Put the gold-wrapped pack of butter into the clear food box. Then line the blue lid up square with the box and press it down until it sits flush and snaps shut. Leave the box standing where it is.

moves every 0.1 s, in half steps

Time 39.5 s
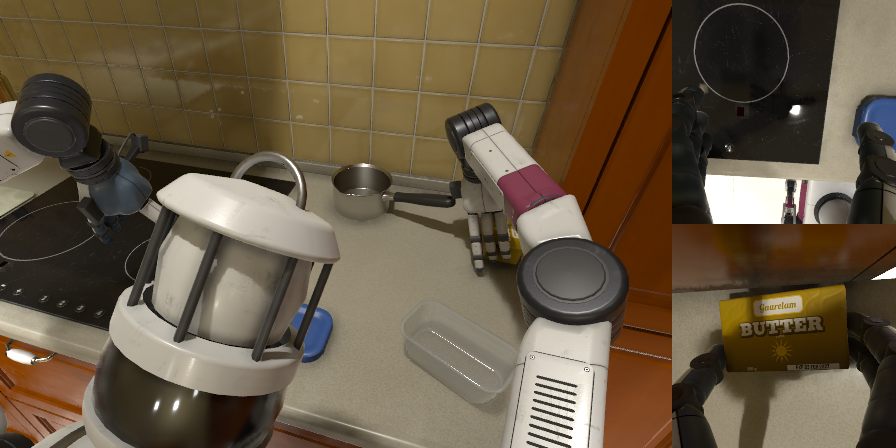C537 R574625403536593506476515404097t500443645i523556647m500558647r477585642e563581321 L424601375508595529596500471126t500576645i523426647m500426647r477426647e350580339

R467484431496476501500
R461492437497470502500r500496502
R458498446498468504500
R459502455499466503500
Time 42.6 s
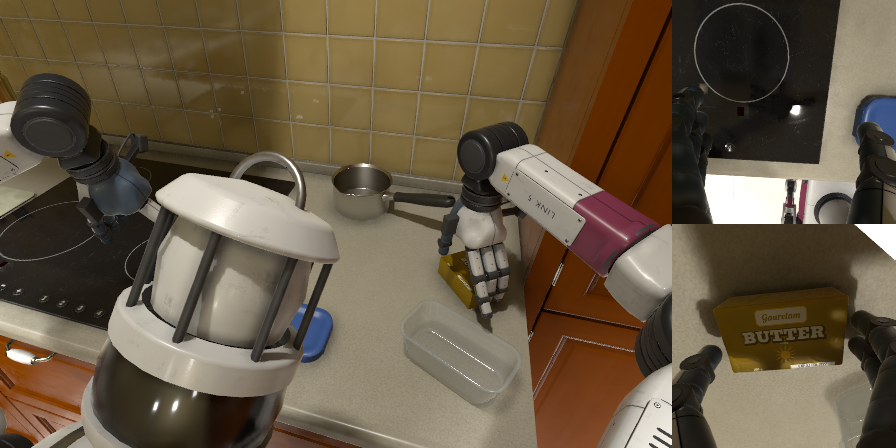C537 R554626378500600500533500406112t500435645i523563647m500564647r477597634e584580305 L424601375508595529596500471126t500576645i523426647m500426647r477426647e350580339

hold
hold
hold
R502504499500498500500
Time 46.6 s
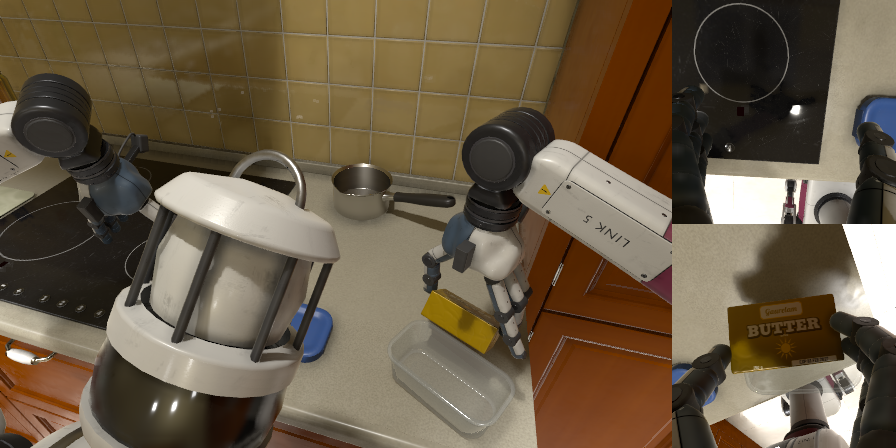C537 R544608345499600499572500431095t500444645i523547647m500558646r477585643e593574287 L424601375508595529596500471126t500576645i523426647m500426647r477426647e350580339

R517518546t500512501i500497500m500484501
R519522545
R516522545
R515524543t500510500m500485501
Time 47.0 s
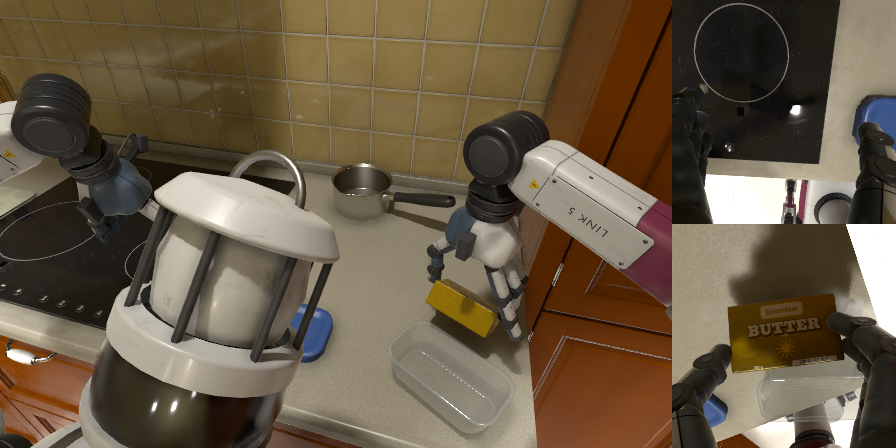C537 R547613354499600499572500431095t500445645i523544647m500558646r477585643e592576292 L424601375508595529596500471126t500576645i523426647m500426647r477426647e350580339

R516524540
R513524537503498498500t500509500i500501500m500486501
R508520529507500495500t500508500m500487501
R500518510512500489500t500507500i500502500
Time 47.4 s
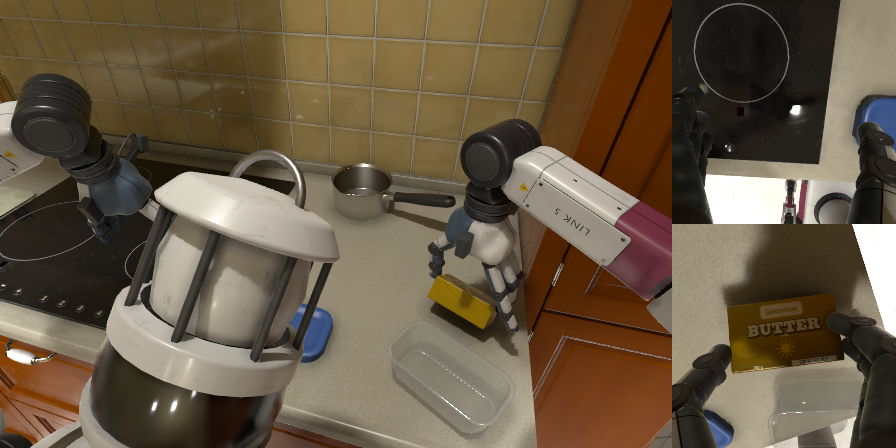C537 R550619362502600501573500431095t500445645i523545647m500558646r477585643e590578295 L424601375508595529596500471126t500576645i523426647m500426647r477426647e350580339

R493514493519500482500i500502500m500488501e506500491
R487512485523500477500
R485512486526500475500r500505497
R485512486528500473500t500508501m500486501r500504497
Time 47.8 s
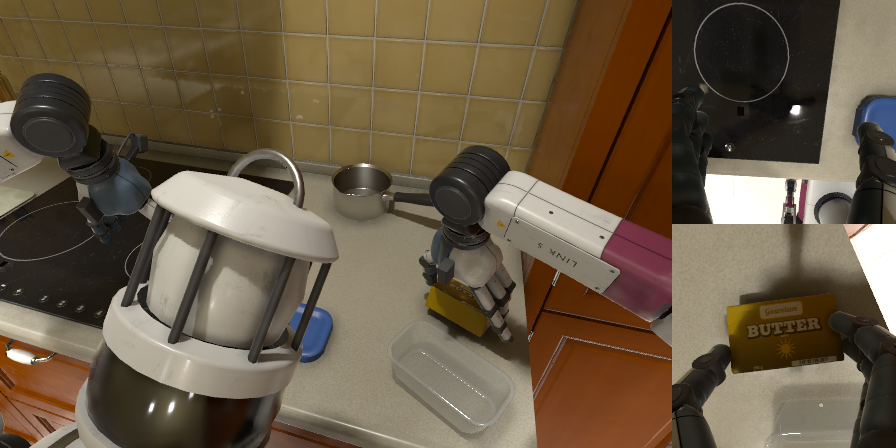C537 R548621359519596519573499431096t500444645i523546647m500558646r477586642e592577293 L424601375508595529596500471126t500576645i523426647m500426647r477426647e350579339

R485512486526500475500i500499500
R488512486525500476500t500509501
R489510488522500480500r500497501
R492508491517500486500r500495503
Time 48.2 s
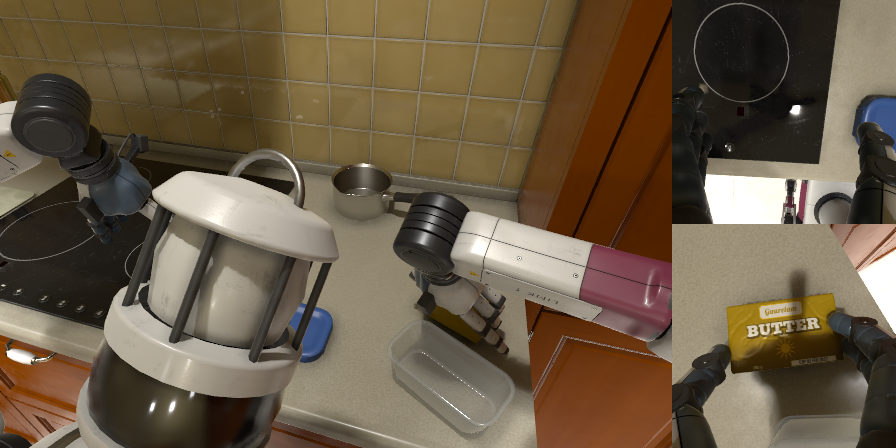C537 R545624357535587535572499431095t500444645i523546647m500557646r477587641e591575292 L424601375508595529596500471126t500576645i523426647m500426647r477426647e350579339

R494506495510500490500t500507500m500490501r500496502
Rt500502500m500497500r500501500
Rt500499500i500501500m500501500r500504498
R500498500500500500500t500498500i500503500m500502500
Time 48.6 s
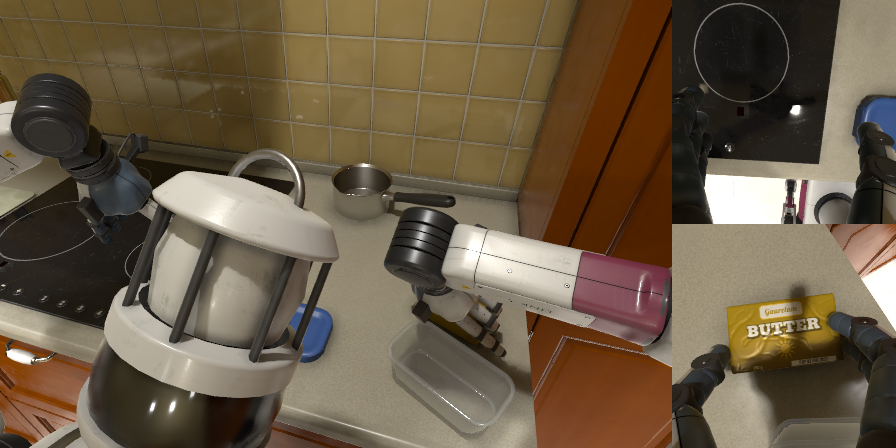C537 R545624357538585538572499431098t500443645i523546647m500559646r477587641e590574292 L424601375508595529596500471126t500576645i523426647m500426647r477426647e350579339

Rt500496500i500504500m500503500
R500500500t500495500i500505500m500504500
Rt500491500i500517500m500510500r500507495
Rt500492500m500507501r500508494
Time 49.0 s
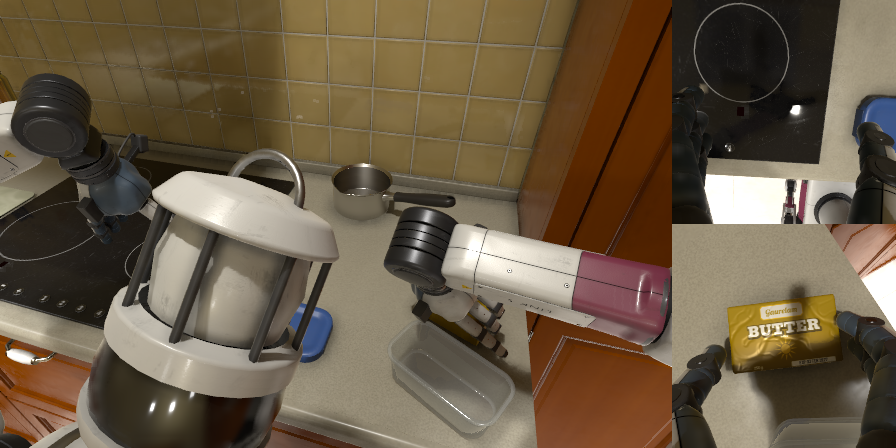C537 R545624357538585538572499431111t500437645i523556648m500566646r477591639e590574292 L424601375508595529596500471126t500576645i523426647m500426647r477426647e350579339

Ri500513499m500502500r500511491
Rr500509493
Rr500507494
hold
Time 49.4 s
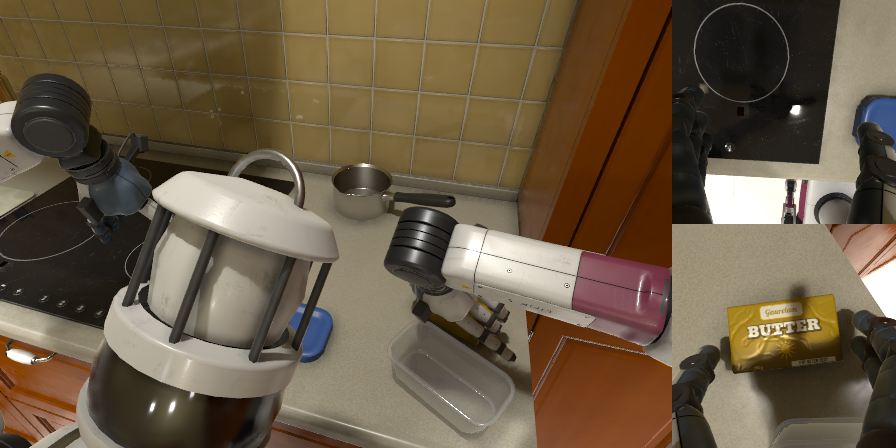C537 R545624357538585538572499431114t500433645i523565647m500565646r477602630e590574292 L424601375508595529596500471126t500576645i523426647m500426647r477426647e350579339

Rr500501499
R500500500495500503500r500503497
R503502501488498511500
R504502502481498518500t500501500
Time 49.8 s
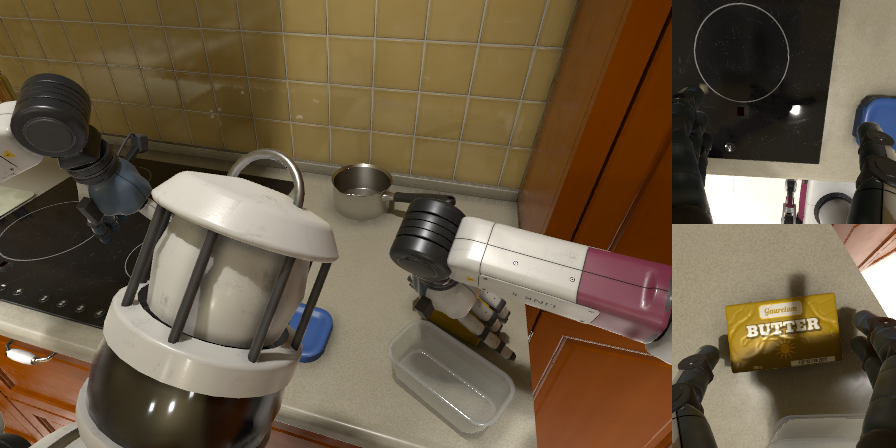C537 R545625357533589533573498431115t500433645i523565647m500565646r477600632e591575292 L424601375508595529596500471126t500576645i523426647m500426647r477426647e350579339

R505502504477498523500
R505504504474498525500
R505504504472498527500
R505504504472498527500
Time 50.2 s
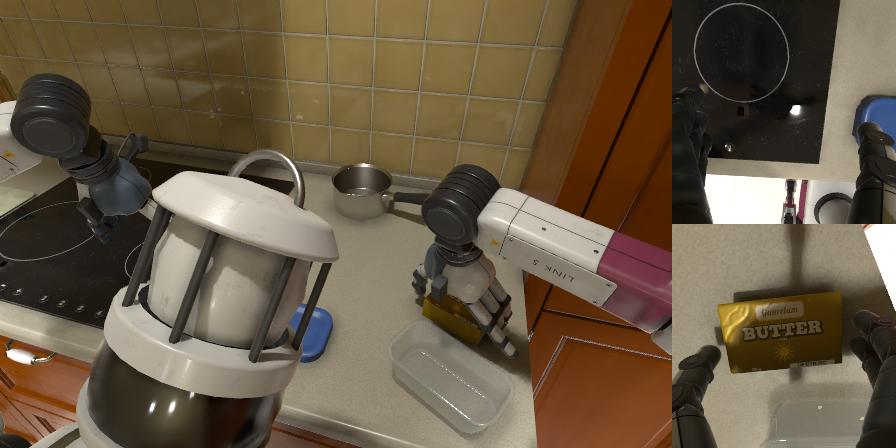C537 R546626357515598515574499433114t500434645i523565647m500565646r477600632e592578292 L424601375508595529596500471126t500576645i523426647m500426647r477426647e350579339

R505504504474498525500
R505504504475500524500
R505504504478500520500
R504504502483498517500
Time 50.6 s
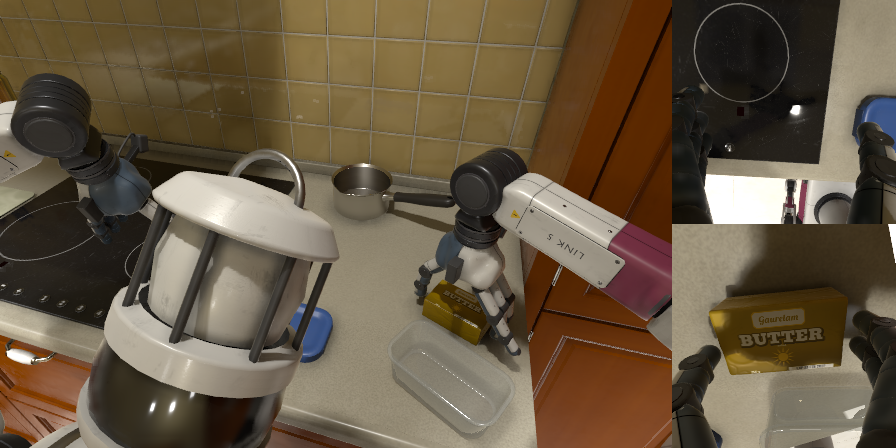C537 R546626357498600497575500433114t500434645i523565647m500565646r477600632e593582294 L424601375508595529596500471126t500576645i523426647m500426647r477426647e350579339

R503502501488498511500
hold
hold
hold
hold
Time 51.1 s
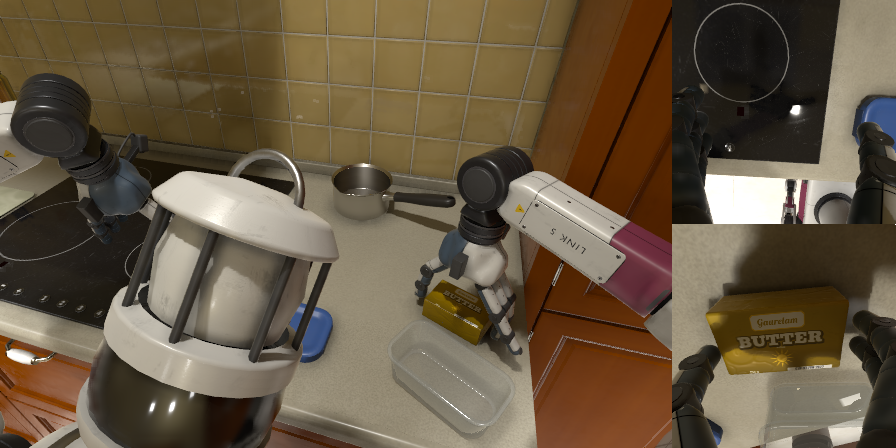C537 R547627357495600493575500434114t500434645i523565647m500565646r477600632e592583295 L424601375508595529596500471126t500576645i523426647m500426647r477426647e350579339

R497502499501498502500t500504500i500496500m500495500r500503497
Rt500512500i500488500m500487500
Ri500488500
Rt500509500i500489500m500495500r500503497
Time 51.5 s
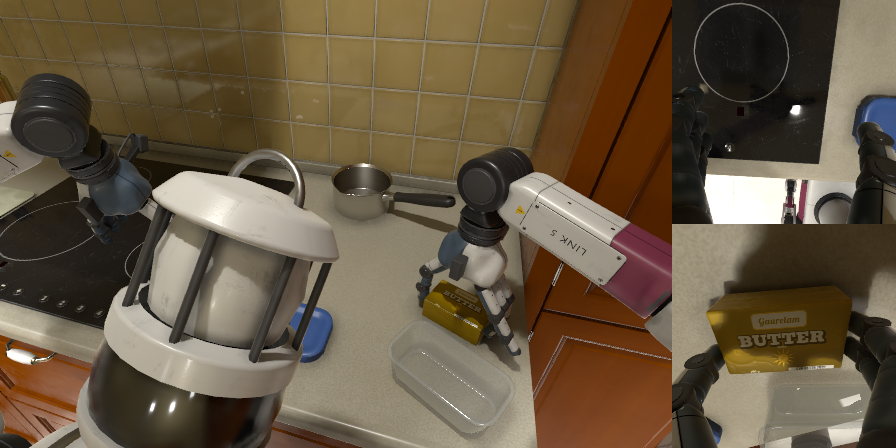C537 R546627357494600494576500435097t500441645i523556646m500556646r477599632e593583295 L424601375508595529596500471126t500576645i523426647m500426647r477426647e350579339

Rt500499500i500499500
Rt500501502i500496501m500494501r500502498
Rt500508502i500491501m500488501r500499501
Rt500515502i500487501m500485501r500496503
Rm500487501r500494505
Rt500519500i500486500m500485500r500494505
Rr500493505
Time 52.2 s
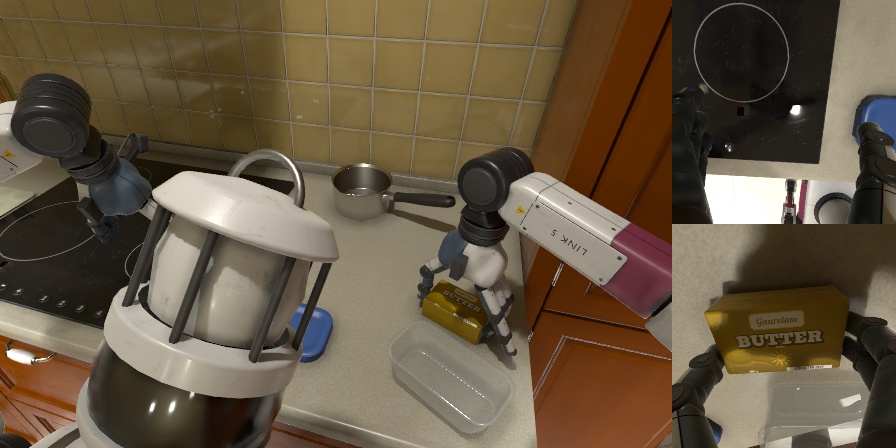C537 R546627357494600494576501435095t500441646i523554647m500554647r477594637e593583295 L424601375508595529596500471126t500576645i523426647m500426647r477426647e350579339

Rm500484500r500496503
Rt500517501r500497502
R500498500
R500486500
